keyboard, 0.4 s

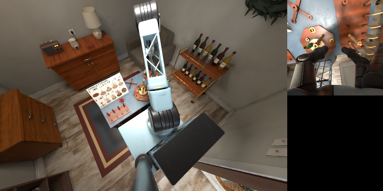R 72 900 801, 3 100 1, 93 -3 37, 40, tips 0 -33 176, 30 125 157, 0 30 178, -30 124 157. Camera 1150, 0 87 49, 100 0 0

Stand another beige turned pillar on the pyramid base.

> d82 f14 w36 index 0 -2 1
